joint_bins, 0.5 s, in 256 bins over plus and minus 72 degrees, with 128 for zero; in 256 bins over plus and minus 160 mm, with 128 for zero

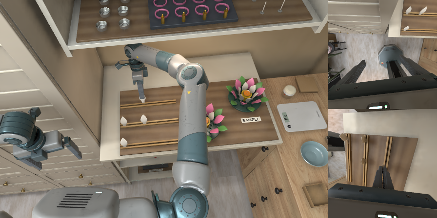R joints 97 24 -112 64 -63 89 -44, 679 -202 93, -31 5 -95, 93 -18 -31, 4. L joints 118 37 -78 137 -54 93 -77, 344 140 322, 0 0 -100, 0 -100 0, 128. Torso joints 719. Base. Camera -17 -174 1120, 50 -10 -86, -26 -97 -4

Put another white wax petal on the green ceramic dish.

147 151 115 171 122 111 209 12 128 128 128 128 128 128 128 255 128 128 128 128
